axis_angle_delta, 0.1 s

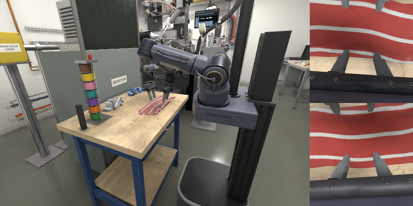R 512 -33 869, -24 0 -97, 1 100 0, 50. L 408 -38 870, 24 0 -97, -1 -100 0, 52. Base. Camera 20 907 1247, 42 -83 -37, -90 -44 -3

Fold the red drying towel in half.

right position: 0.1 0.0 -1.5; rotation: -0.04 0.26 0.97 0.5; gripper: 5.5
left position: 0.0 0.0 -1.5; rotation: -0.31 0.48 0.82 0.3
